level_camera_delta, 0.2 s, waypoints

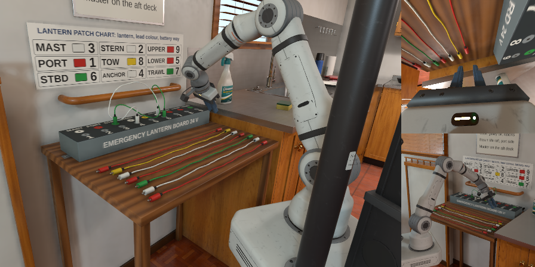R 68 276 1103, 40 79 47, -66 -11 74, 22. Base. Camera 392, 2 33 94, 100 -6 0

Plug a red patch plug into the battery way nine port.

R503530502505491484500 B500500500
